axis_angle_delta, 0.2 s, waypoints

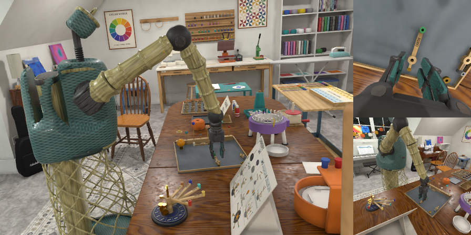R 708 -270 825, 1 0 -100, 98 -20 1, 39. Base. Camera 132 -1646 1560, 24 92 -32, 96 -27 -8

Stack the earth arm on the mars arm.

position: 0.1 -0.1 -1.8; rotation: -0.02 0.99 -0.17 0.1
base: 0.0 0.0 0.0
